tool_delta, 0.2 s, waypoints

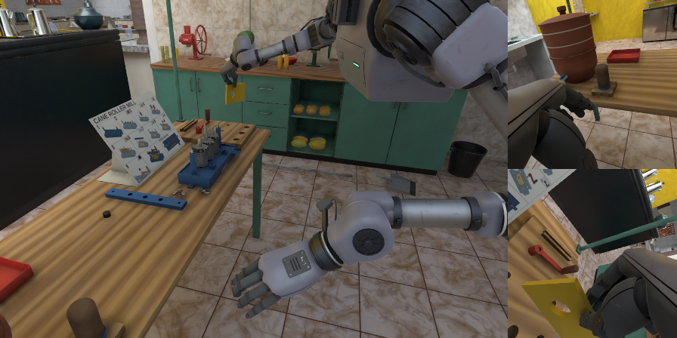R -97 350 1467, 23 89 40, -87 0 50, 2, tips 15 37 124, 21 54 126, 5 53 124, -12 43 55, -28 40 51. L 27 470 417, -25 90 36, 92 10 38, 96, tips 15 12 123, 26 -105 124, 5 -106 125, -16 -106 122, -40 -102 103. Base. Camera 645, 0 48 88, 100 -1 0

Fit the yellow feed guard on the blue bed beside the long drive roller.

R520493493499500498498t504527488i499483492m500488493r500500500l500500500 L500500500t500500500m500500500 B500500500
